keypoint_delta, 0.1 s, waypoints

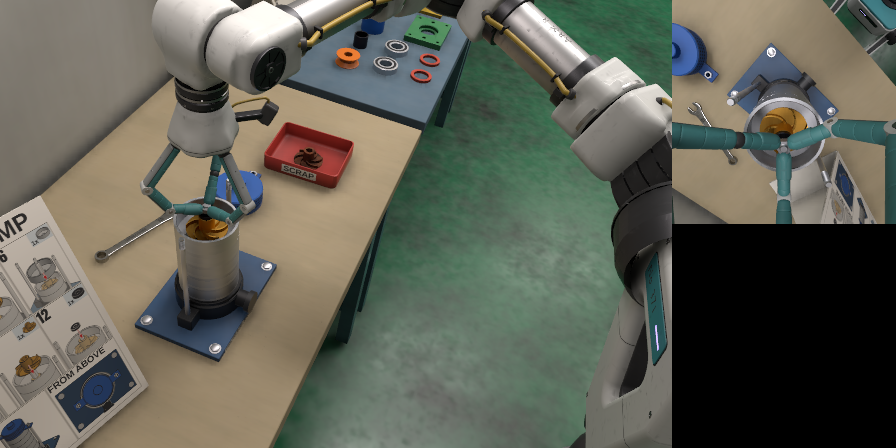R -104 623 596, 0 100 0, -13 0 -99, 9, tips 0 -10 167, 9 6 167, -10 6 167. Base. Camera 1573, 9 71 70, 99 -12 0

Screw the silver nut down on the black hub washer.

R500500501514500481487500518t500505497i494497497m507495495
